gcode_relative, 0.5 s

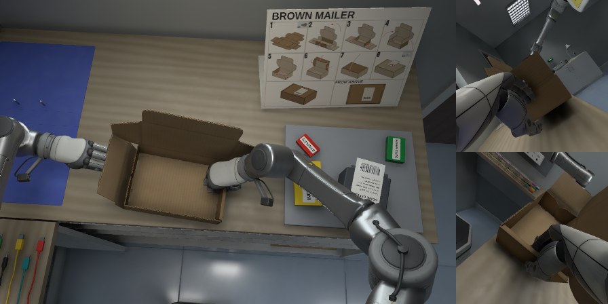R 614 -91 898, 0 0 -100, -4 100 0, 6, tips 17 42 132, 24 64 134, 6 64 134, -11 62 131. L 633 208 959, -6 -64 -77, 6 76 -64, 48, tips 13 -18 134, 25 -84 135, 6 -81 135, -11 -84 131. Base. Camera 378 -117 1882, 33 2 -94, 6 -100 0

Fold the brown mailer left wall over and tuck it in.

T1 G91 G1 X-0.2 Y0.6 Z0.2 A0.0 B0.0 C0.0 S0.0
T1 M100 (thumb) -1.8 -6.3 3.5
T1 M100 (index) 1.2 4.5 2.3
T1 M100 (middle) 0.0 -0.8 -1.2
T1 M100 (ring) 0.0 -1.2 0.1
T2 G91 G1 X-4.4 Y-41.1 Z-9.0 A3.5 B-0.2 C0.1 S51.3
T2 M100 (middle) 0.9 -2.0 0.9
M100 (base) -0.1 0.1 0.0
